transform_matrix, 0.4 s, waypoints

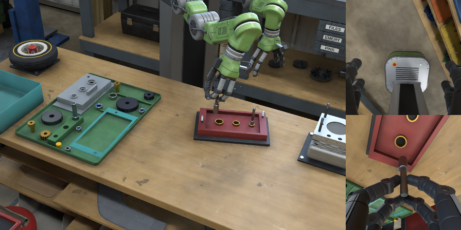R 583 -385 149, -9 -37 -93, 98 -22 0, 5, tips 18 -9 145, 18 11 146, -18 6 145, -18 -4 146. L 386 47 31, 0 0 -100, 0 -100 0, 126, tips 18 74 147, 18 -74 147, -18 -74 147, -18 74 147. Base. Camera 1546 -1172 984, -67 44 -60, 54 84 2
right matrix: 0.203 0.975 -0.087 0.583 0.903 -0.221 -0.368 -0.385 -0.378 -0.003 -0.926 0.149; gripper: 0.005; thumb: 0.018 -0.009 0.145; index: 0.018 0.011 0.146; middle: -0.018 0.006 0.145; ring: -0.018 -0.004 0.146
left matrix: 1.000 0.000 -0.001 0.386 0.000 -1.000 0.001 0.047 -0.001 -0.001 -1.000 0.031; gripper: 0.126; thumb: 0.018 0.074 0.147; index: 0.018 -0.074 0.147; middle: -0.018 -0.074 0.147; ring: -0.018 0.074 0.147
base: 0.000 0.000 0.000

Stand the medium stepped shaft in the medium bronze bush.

right matrix: 0.223 0.971 -0.085 0.620 0.901 -0.238 -0.362 -0.320 -0.372 0.004 -0.928 0.129; gripper: 0.000; thumb: 0.018 0.011 0.134; index: 0.018 -0.018 0.128; middle: -0.018 -0.023 0.128; ring: -0.018 0.026 0.127
left matrix: 1.000 0.000 -0.001 0.386 0.000 -1.000 0.000 0.047 -0.001 0.000 -1.000 0.031
